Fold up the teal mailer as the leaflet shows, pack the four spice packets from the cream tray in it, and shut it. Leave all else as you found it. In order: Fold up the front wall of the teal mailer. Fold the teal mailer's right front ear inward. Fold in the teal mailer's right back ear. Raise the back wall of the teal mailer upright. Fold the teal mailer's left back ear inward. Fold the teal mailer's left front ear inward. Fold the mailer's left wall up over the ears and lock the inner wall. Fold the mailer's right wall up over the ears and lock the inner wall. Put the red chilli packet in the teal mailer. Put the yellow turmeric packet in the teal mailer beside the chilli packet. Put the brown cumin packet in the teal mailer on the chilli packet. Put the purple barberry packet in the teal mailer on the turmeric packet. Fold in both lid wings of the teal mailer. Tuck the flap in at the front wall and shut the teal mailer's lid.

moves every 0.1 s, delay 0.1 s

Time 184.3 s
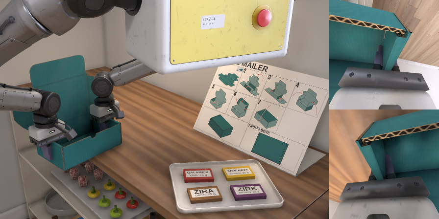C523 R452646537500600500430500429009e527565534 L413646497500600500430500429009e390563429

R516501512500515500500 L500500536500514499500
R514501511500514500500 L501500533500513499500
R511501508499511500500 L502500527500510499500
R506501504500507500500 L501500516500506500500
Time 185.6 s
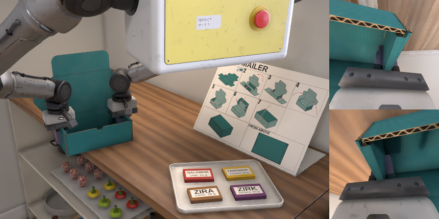C523 R470646548500600500410501455009e545565537 L420646523499600500411499455009e395564457

B500500456
B500500475
hold
hold
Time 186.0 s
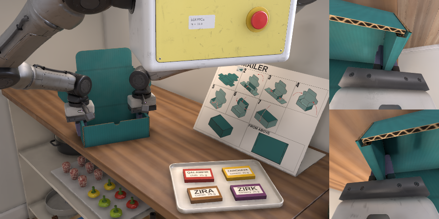C523 R482646554500600500406500465009e554565534 L430646534499600500406499465009e397564468

hold
hold
hold
R499500498499501501525 L501500501500500499540
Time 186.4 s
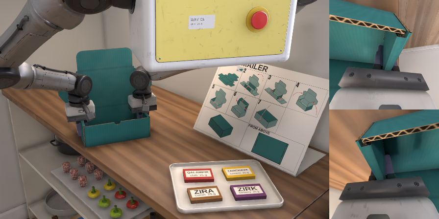C523 R482646554500600500406501465009e553565534 L429646534500600500406500465009e397564467

R499500498499502501500 L501499502500501499540
L501499502500501499540
R499495499 L500495501500500500540
R501473500 L499474500500500500540
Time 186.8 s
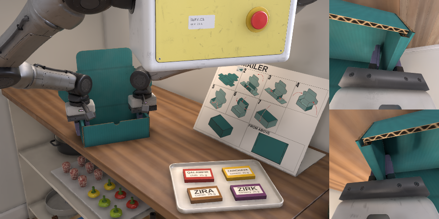C523 R482645553500600500406500467019e554565535 L430645534501600500406501466030e397564468

R503450502500499500500 L502451499500500500540
R507443505500493500500 L511449492500500500535
R511450506500486500500e521473521 L524462483
R517462506500478500500e521475518 L540482470
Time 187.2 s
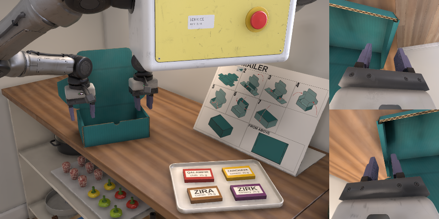C523 R484625554499600500409499458034e562556543 L434627531500600501406500466066e391558465

R519469508499472500500e520475516 L551494463
R520473510499469500500 L555501460499501500500
R518473511500469500500 L553503462500504500500
R514473512500469500500 L546505466500515500500e512513505
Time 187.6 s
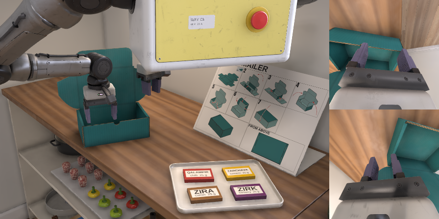C523 R492613558499600500434499424034e571547549 L455625516500600500405500468074e394563464

R509474513500469500500 L541507470500526499500
R503475515500469500500 L537508474500531500500
R500476516500469500500 L537509473499532500500
R499476516500469500500 L537509473499532500500
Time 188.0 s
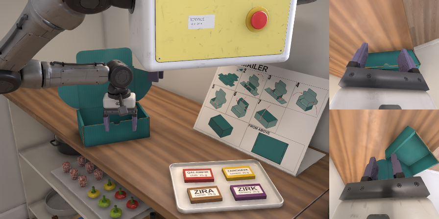C523 R494602564499600499474499404034e573539552 L472629504500600500400500508074e400568468

R498476516500468500500 L537509473500532500500
R497476517501469500500 L536509474500532500500e521511516
R497478516501471500500 L537509473500532499500e523511517
R498486510500481500500 L537509474500532499500e526511517
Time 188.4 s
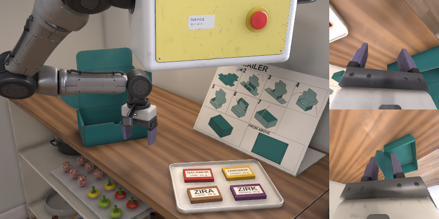C523 R493592571499600500517500402034e572532553 L487632493500600500415500552074e409573474

L537509473500532500500e529512517
L537509473500531500500e532512517
L537509473500531500500e534512517
R500500500 L537509474500532500500e537510517
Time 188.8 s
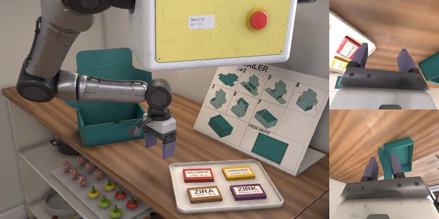C523 R493591572499600499524499403034e571531554 L503636482501600500446500584074e422578481

L537509474500532500500e540509517
L537509474500532500500
L534508475500530500500
L522505483500519500500
